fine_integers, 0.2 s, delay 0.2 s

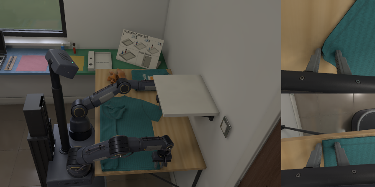R 542 -226 813, -6 0 -100, -100 3 6, 27. L 680 286 815, 3 0 -100, -100 2 -3, 30. Base. Camera 171 -1103 2172, 17 74 -64, 98 -15 9
54174,-22585,81350,21627,-22212,-618,2691,67959,28572,81486,-21846,22309,-366,3001,0,0,0

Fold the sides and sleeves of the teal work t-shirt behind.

53980,-22603,81187,21685,-22279,-600,1942,67806,28541,81293,-21834,22294,-440,2019,-6,-7,0
